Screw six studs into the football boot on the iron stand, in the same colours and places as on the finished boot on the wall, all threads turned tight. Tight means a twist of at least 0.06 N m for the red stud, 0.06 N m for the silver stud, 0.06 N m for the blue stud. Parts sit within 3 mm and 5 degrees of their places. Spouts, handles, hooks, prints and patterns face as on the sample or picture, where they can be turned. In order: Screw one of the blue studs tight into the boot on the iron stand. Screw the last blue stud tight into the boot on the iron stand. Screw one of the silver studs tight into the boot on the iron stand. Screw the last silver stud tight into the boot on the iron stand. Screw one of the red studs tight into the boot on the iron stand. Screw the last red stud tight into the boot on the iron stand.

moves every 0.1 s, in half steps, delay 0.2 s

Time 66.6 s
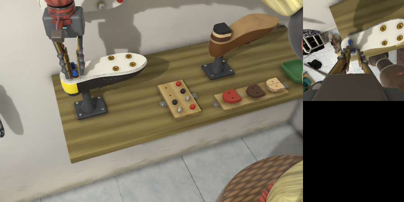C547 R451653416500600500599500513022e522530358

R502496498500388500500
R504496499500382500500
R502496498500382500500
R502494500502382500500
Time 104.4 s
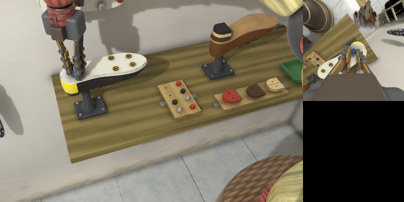C547 R451654416501600499403501525015e522531358

hold
R502494498500500500494
R502494498500500500504
R502494498500506500500
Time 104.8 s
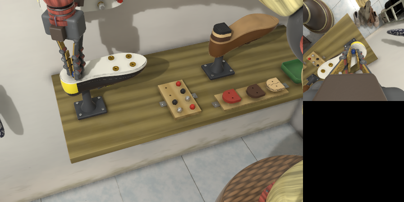C547 R451654416501600499403501525014e522531358

R504494499500540500500
R504494499500578500500
R504494499500604502500
R504494499500612500500
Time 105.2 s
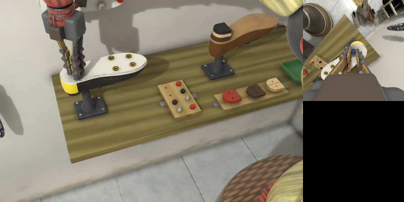C547 R451654416500600500409501542014e522531358

R502496498498616500500
R502496498498618500500
R502494498500618502500
R502494498500618500500
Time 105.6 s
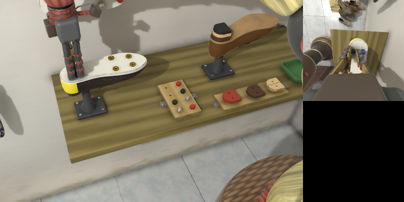C547 R451654416500600500466500594014e522531358

R502496498498618502500
R502496498498618502500
R502494498500612502500
R502496498500604500500
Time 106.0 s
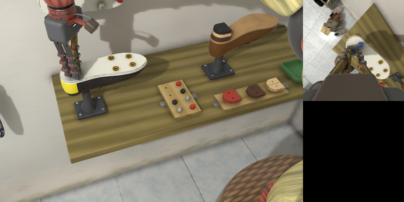C547 R451654416500600500556500583014e522531358

R502496498498592502500
R502496498498578502500
R502496498500564502500
R502496498500550500500
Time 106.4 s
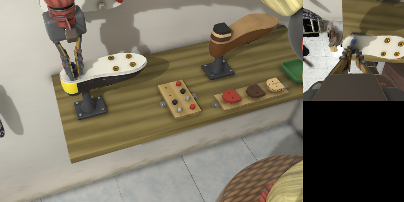C547 R452654416500600500595500532014e522531358

R500496498500530500500
hold
hold
hold
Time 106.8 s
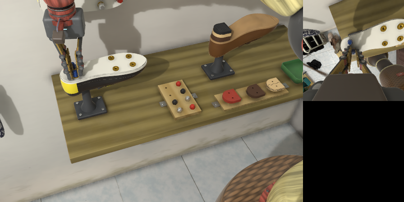C547 R452654416501600500600499509014e522531358

R502496498500500500500
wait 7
R502496498500500500510
R502496498500500500509
hold
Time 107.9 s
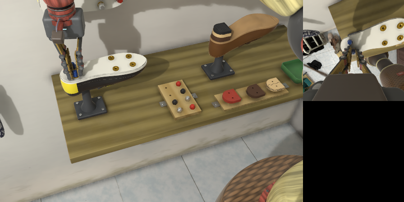C547 R452654416501600500600499508014e522531358

hold
R504496499
hold
hold
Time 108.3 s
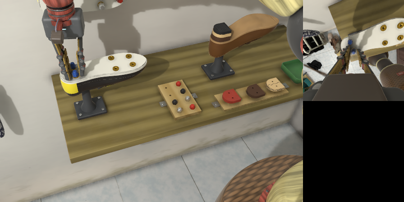C547 R451654416501600500600499508023e522531358

hold
R502494498
R502482498500498502500
R504466499500496502503
R524448500502494502500
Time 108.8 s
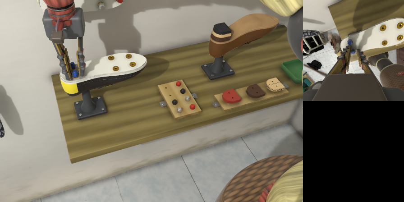C547 R452653416501600500600499508023e522530358

R549442499500492502500
R579450500500492500500
R602466501500492500503
R614486501500492500500
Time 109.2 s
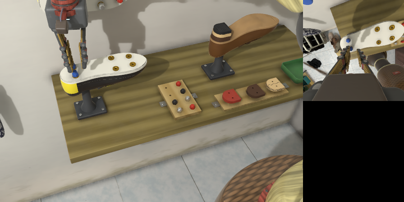C547 R456645416499600500599501512023e527525355

R616496501500492500500
R614508501500492498500
R612514500500492498500
R609524502500492498500
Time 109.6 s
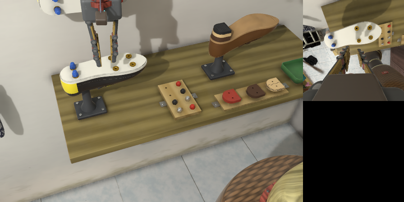C547 R480642416498600500598501518026e543516350

R609532502500492498500
R606542501500492498500
R600550500500492498500
R592562499500492498500
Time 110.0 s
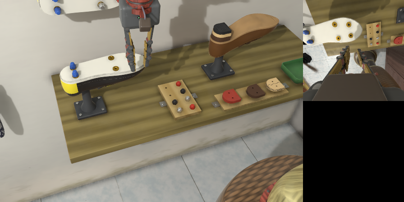C547 R499647417499600500597501524026e550514349

R584572499500492498500
R573584499500492498500
R559590501500494498500
R541588499500496498500
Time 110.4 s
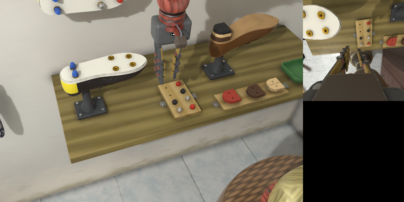C547 R518659417499600500596501529026e556516352

R526578501
R514560501
R509544498
R502526498502498500500
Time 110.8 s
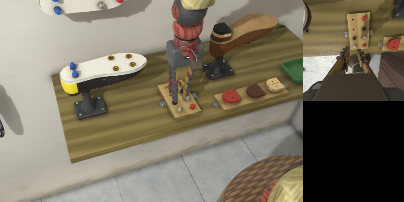C547 R527677417500600499595501532026e554523362

R502512498
hold
R502498498
R502498498
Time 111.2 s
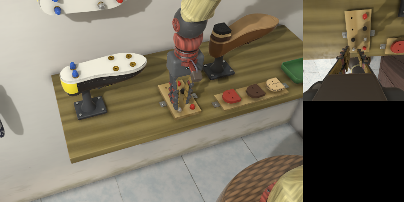C547 R528685417500600500594500533026e553527366

hold
R502500498
R502510498
R502522498500498500500
R502530498500496500500
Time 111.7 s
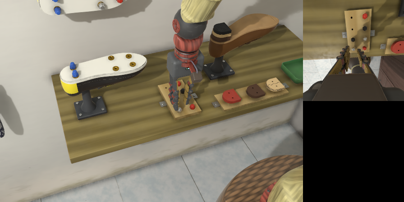C547 R528686417500600500594500533026e553528366

R502528500
R502520500
R502512498
hold
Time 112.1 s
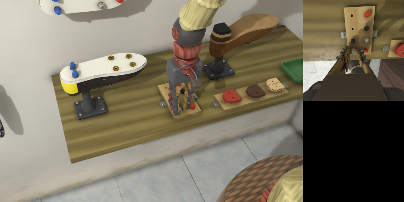C547 R528692417500600500594500535026e551532370

hold
hold
R502498498500500500483
hold
hold
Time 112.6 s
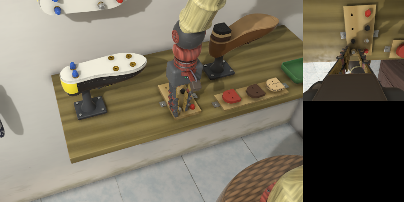C547 R528692417500600500594500535026e551532370

hold
hold
hold
hold
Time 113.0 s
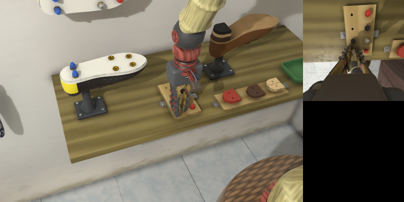C547 R528693417500600500594500535015e551532370

R502496500
hold
hold
hold
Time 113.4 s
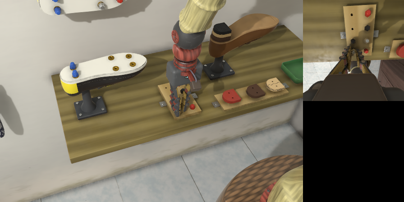C547 R528693417500600500594500535015e551532370

hold
R502482498
R502466498500498500500
R500440500500488500500
R498420500500474500500
R491400502500456500500
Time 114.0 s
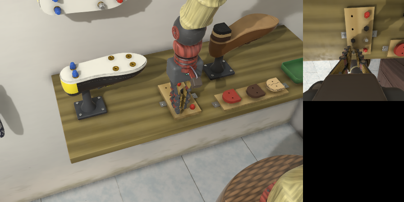C547 R528688417500600500593500536015e552530368

R487396504500440500500
R474394509500430500500
R465398514498424500500
R452404520498422500500
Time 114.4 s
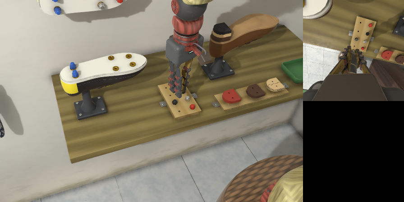C547 R525669418499600501576500565015e556520359

R441412524500422500500
R428422525500422500500
R420432528500420500500
R413448531500422500500
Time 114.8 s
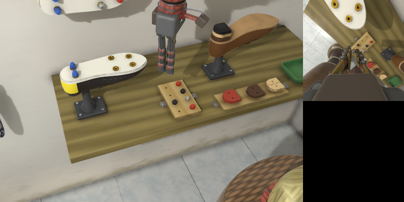C547 R513649422500600500525500597015e555514352

R408460534500422502500
R406474535500422502500
R406484533502424502500
R415498531502432502500
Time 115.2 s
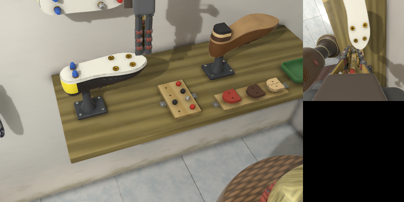C547 R494641429500600499469501595015e546517357

R426506525502442502500
R448514519502456502500
R465516512502470502500
R484512507
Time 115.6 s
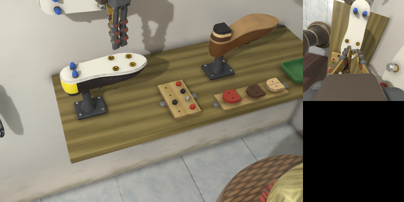C547 R479642435501600499435501576015e538523362

R493504503
R500502500500500500500
hold
R502500500
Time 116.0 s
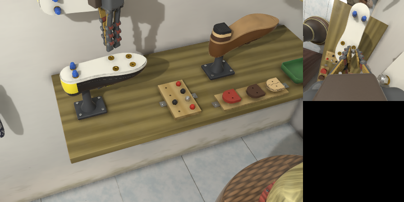C547 R475644436500600499429500570015e535526364

hold
R504498499
hold
hold
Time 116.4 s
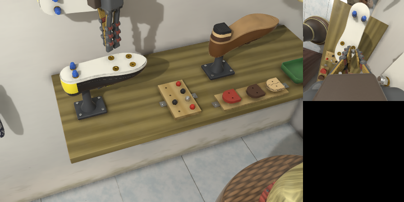C547 R475645436500600499429501570015e534526365

hold
R502510498
R502524498
R504532499
R504528499
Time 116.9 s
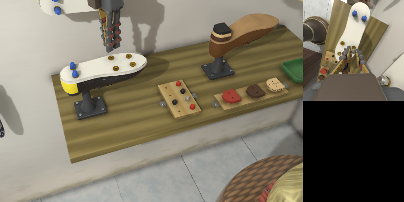C547 R475645436500600499429501570015e534527365

R504520499
R502512498
R502504498
R504502499
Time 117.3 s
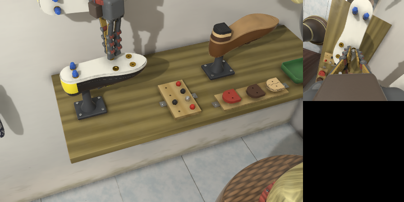C547 R475652436500600499429501570015e533529367

hold
hold
R505500497500546500500
R505500497500592502500
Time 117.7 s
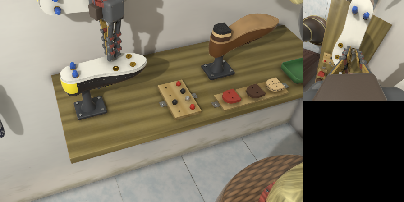C547 R475653436500600499429501570014e533529367

R505500497500616502500
R504500499500618500500
R504500499498620500500
R504500499498620500500
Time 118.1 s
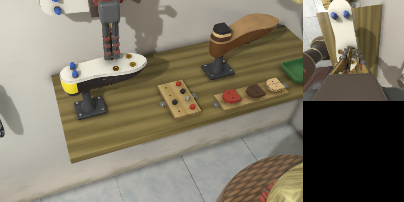C547 R475653436499600500482500598014e533529366

R504500499498620500500
R502500498498618500500
R502500498500620502500
R504500499500620502500
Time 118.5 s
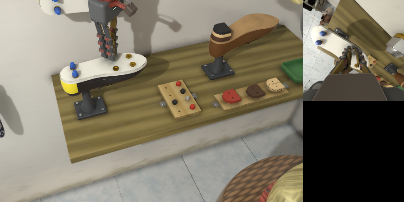C547 R475653436500600500568500573014e533529367

R504500499500620502500
R504500499498618502500
R504500499498618502500
R504500499498620500500
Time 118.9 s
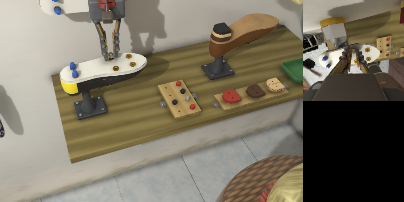C547 R475653436500600501600500509014e533529366

R504500499500620500500
R504500499500620500500
R504500499500620500500
R504500499500620500500
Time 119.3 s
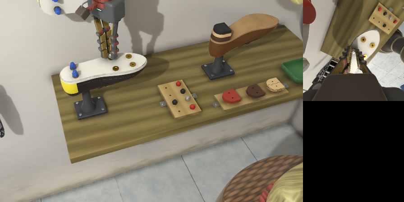C547 R475653436500600501573501432014e533529366

R504500499500618502500
R506500499498612502500
R506500499498574500500
hold
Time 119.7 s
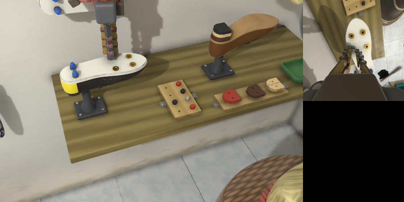C547 R475653436500600501500501400014e533529366

hold
hold
R504496499500500500500
hold
hold
hold
R502496498
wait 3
R504496499500500500510
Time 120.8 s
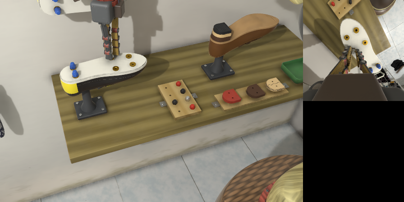C547 R475653436500600500477500403014e533529366

R504496499500500500508
hold
hold
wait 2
R502496498500494500500
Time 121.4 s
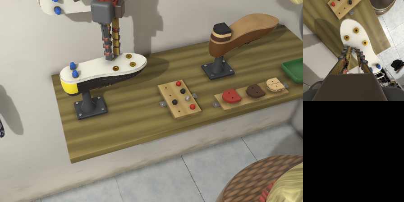C547 R475653436500600500477500403023e533529366

R502498498500474500500
R504498499500448500500
R504498499500416500500
R504496499502394500500
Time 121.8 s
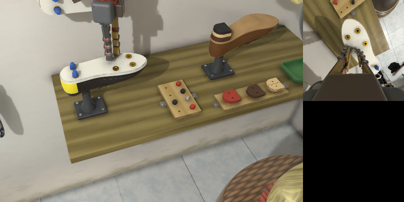C547 R475653436501600500489500401022e533529366

R502494498502384500500
R502494498500382500500
R502494498500382500500
R504496501500382500500
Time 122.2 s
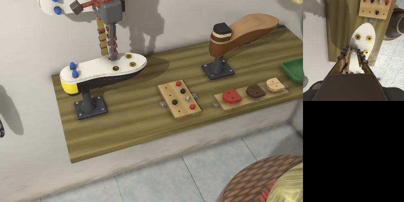C547 R475653436500600501559501419022e533529366

R504496501500382500500
R502496498500382500500
R502494498502382500500
R502494498502382500500
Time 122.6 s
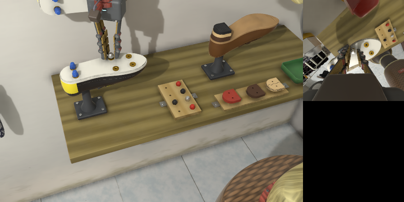C547 R475653436500600500599500489022e533529366

R504496499502382500500
R502498498500382500500
R502498500500382500500
R502496500502382500500
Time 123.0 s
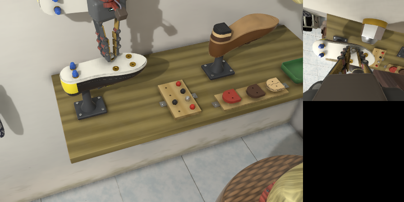C547 R475653436499600500575500566022e533529366

R504496499502382500500
R505494497502382500500
R504496499500382498500
R502496500500386498500
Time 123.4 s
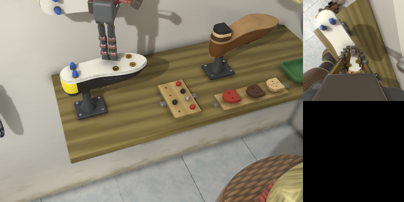C547 R475653436499600500501500600022e533529366

R502498500500404500500
R502496498502430502500
R505496497502462500500
hold
